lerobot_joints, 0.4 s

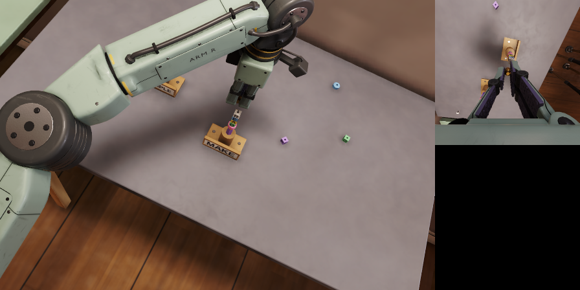R joints 19 109 84 43 -99 -108 -142, 715 -434 194, 0 0 -100, -98 21 0, 10. Torso joints 589. Camera 310 -287 818, 42 -15 -89, 2 -98 17
{"j1.pos": 18.7, "j2.pos": 108.8, "j3.pos": 84.4, "j4.pos": 43.4, "j5.pos": -99.2, "j6.pos": -107.6, "j7.pos": -142.2, "grip.pos": 9, "t1.pos": 589.4}

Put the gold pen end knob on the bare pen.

{"j1.pos": 16.7, "j2.pos": 106.8, "j3.pos": 83.3, "j4.pos": 49.2, "j5.pos": -98.9, "j6.pos": -105.7, "j7.pos": -159.2, "grip.pos": 6, "t1.pos": 589.3}
